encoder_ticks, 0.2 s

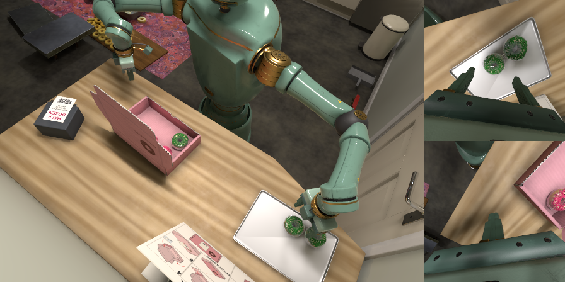R joints 100 45 -76 122 139 -127 149, 440 -172 109, -1 0 -100, 46 89 0, 0. L joints 116 97 -92 84 131 -125 -1, 372 647 107, 1 0 -100, 52 85 0, 84. Torso joints 210. Base. Camera 766 557 873, -41 -33 -85, -73 68 8
3191,2556,1187,3433,3631,608,3747,0,3373,3148,1007,3003,3540,631,2041,84,210,0,0,2048

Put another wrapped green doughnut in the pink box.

3191,2555,1187,3432,3631,608,3747,0,3355,3154,981,3010,3507,697,2005,84,210,0,0,2048
